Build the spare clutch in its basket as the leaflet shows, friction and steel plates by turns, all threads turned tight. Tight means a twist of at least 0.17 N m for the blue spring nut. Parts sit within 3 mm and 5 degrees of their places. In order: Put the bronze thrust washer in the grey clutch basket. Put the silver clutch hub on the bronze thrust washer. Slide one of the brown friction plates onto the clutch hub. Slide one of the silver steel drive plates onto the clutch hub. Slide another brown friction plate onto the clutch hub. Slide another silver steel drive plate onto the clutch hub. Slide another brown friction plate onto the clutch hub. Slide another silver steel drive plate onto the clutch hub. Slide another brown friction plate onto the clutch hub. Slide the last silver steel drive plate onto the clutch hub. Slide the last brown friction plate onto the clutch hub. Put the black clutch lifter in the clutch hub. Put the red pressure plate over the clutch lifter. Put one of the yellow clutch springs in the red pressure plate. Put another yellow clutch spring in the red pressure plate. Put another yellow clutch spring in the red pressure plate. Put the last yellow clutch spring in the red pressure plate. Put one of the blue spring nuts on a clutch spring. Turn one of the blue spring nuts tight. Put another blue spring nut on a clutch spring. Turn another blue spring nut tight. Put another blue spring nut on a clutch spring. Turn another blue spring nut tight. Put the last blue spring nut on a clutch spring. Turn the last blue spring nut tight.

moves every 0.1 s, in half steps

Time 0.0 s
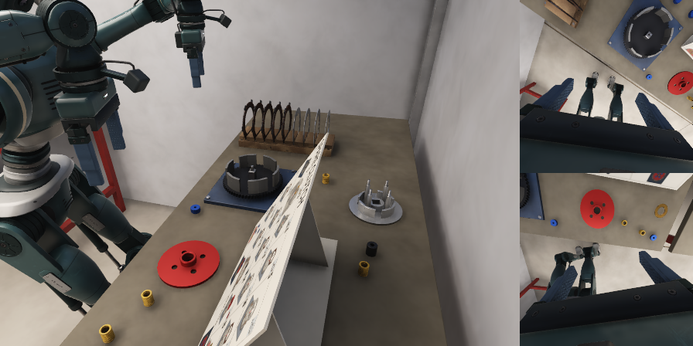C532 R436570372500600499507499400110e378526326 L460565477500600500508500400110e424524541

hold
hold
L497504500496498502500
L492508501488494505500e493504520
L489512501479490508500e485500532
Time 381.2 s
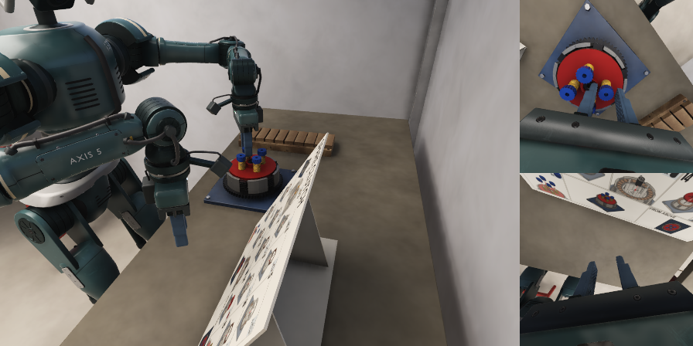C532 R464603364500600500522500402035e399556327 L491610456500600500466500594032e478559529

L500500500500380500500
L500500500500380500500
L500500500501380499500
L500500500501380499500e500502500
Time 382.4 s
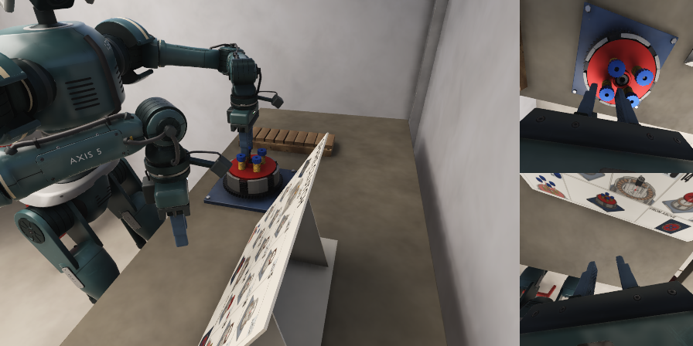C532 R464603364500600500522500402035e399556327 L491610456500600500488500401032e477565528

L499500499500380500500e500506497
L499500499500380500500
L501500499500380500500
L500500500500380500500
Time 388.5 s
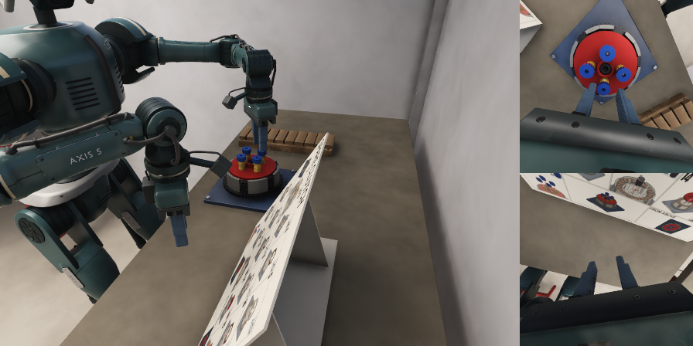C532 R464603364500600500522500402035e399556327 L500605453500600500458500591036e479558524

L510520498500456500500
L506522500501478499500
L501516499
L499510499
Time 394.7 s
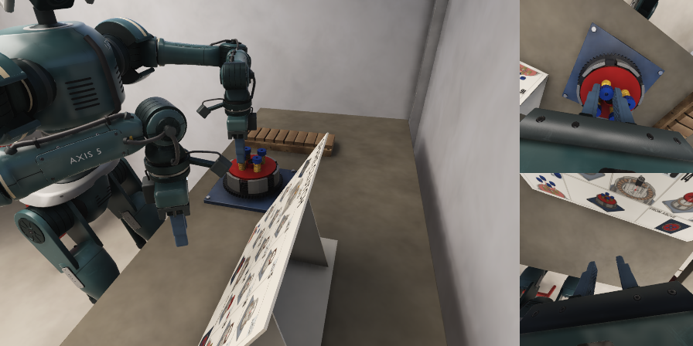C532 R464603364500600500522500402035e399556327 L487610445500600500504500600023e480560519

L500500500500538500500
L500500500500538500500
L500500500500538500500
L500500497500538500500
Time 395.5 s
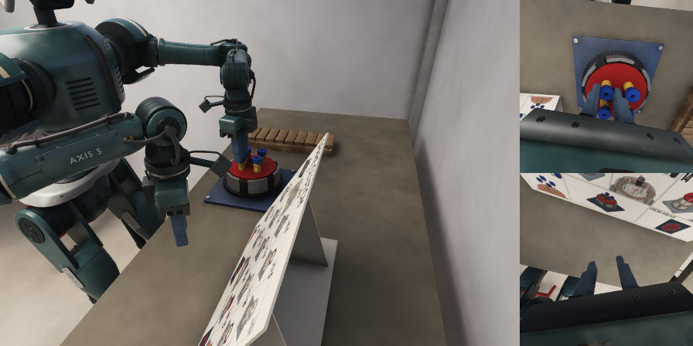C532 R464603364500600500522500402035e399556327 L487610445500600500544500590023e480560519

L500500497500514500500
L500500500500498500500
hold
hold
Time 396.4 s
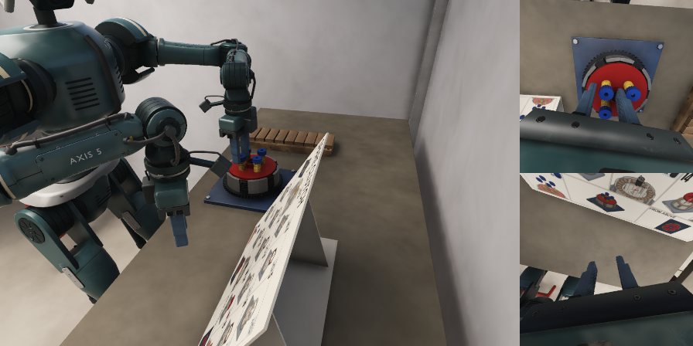C532 R464603364500600500522500402035e399556327 L487610445500600500545500589035e480560519

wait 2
L500492500
L500480500
L500462506
L501450514
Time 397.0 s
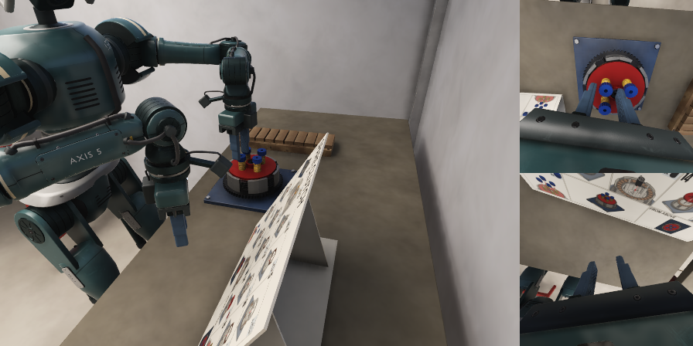C532 R464603364500600500522500402035e399556327 L487605445500600500545500589035e480558519

L506452535
L509462559
L513478581
L516490597
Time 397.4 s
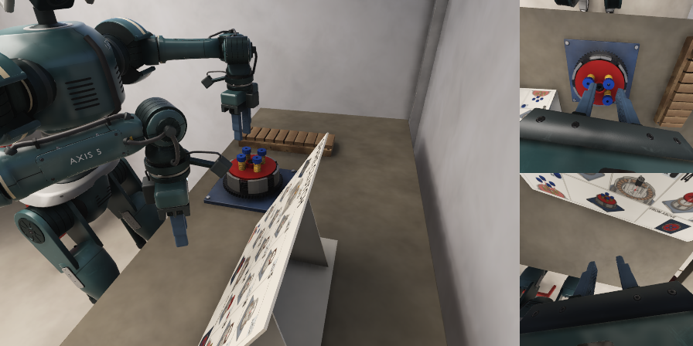C532 R464603364500600501522500402035e399556327 L489597457500600500545500589035e478555530

L515496604
L515498607e459494592
L516498605e453490589
L516496605
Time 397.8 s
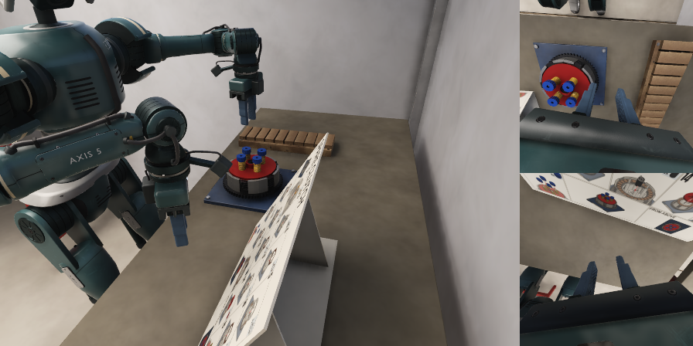C532 R464603364500600501522500402035e399556327 L492596480500600500545500589035e469554550

L516496605
L516496605
L516498605
L515498604
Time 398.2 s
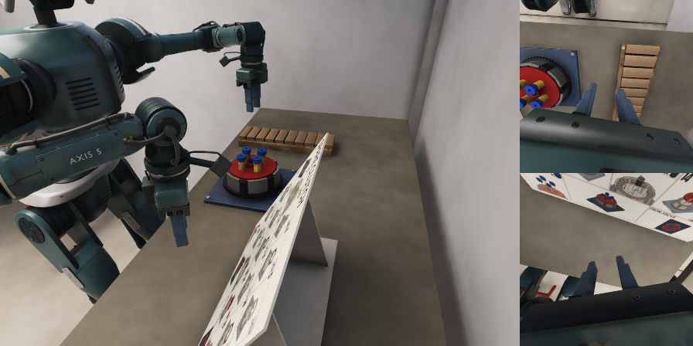C532 R464603364500600501522500402035e399556327 L495596503500600500545500589035e457553566

L516496597
L514496584
L509498562
L507500538
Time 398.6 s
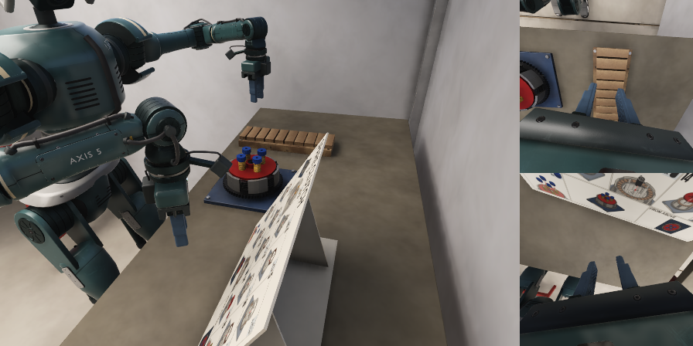C532 R464603364500600500522500402035e399556327 L498595521500600500545500589035e446552574

L504500517
hold
L500500500
L500500500
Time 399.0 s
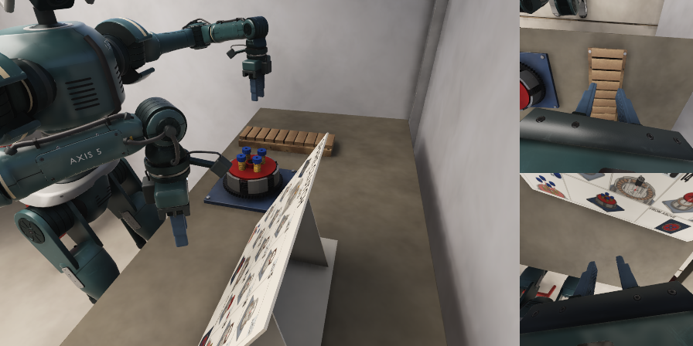C532 R464603364500600500522500402035e399556327 L498595523500600500545500589035e445552574

hold
hold
hold
hold
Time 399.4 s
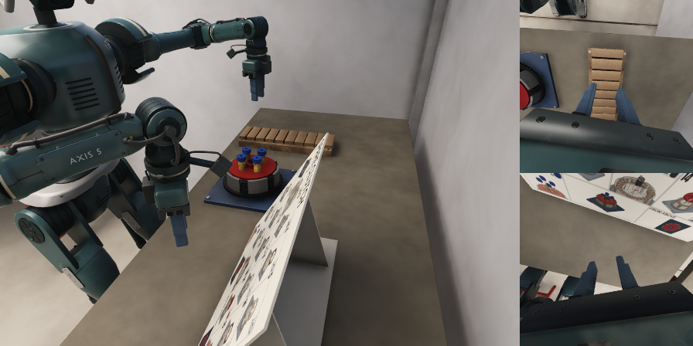C532 R464603364500600500522500402035e399556327 L498595523500600500545500589035e445552574

hold
hold
hold
hold
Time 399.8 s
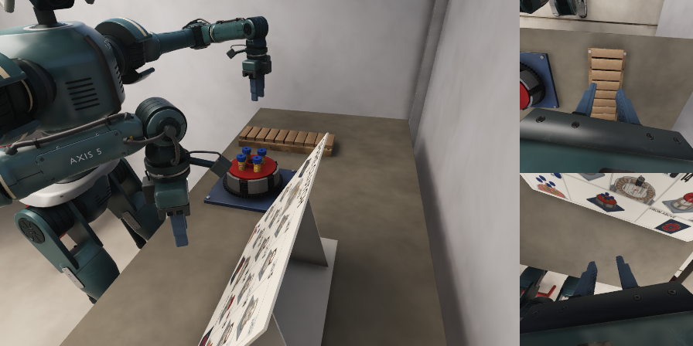C532 R464603364500600500522500402035e399556327 L498595523500600500545500589035e445552574

done
